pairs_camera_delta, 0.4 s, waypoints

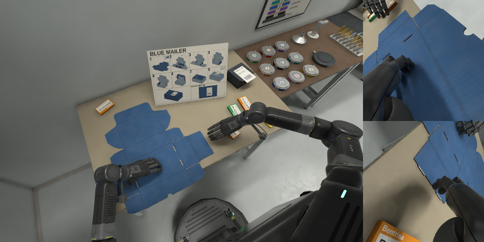R 223 51 963, -5 12 99, -88 46 -10, 96, tips 15 -36 107, 21 130 107, 4 131 108, -13 131 105, -31 125 83. L -173 264 872, 0 50 86, -89 40 -23, 96, tips 15 37 106, 21 -130 107, 4 -131 108, -13 -131 104, -31 -125 83. Base. Camera 885, 1 -51 -86

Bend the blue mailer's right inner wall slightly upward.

R: position x=-3 y=+5 z=+11 thumb thumb_x=-1 thumb_y=+0 thumb_z=+0 middle middle_x=+0 middle_y=+0 middle_z=+0 ring ring_x=+0 ring_y=+0 ring_z=+0 little little_x=+0 little_y=+0 little_z=+0 | L: position x=+1 y=+1 z=+1 rotation rx=+0.0 ry=+0.2 rz=-0.1 thumb thumb_x=-1 thumb_y=+0 thumb_z=+1 index index_x=+0 index_y=+0 index_z=+0 middle middle_x=+0 middle_y=+0 middle_z=+0 ring ring_x=+0 ring_y=+0 ring_z=+0 little little_x=+0 little_y=+0 little_z=+0
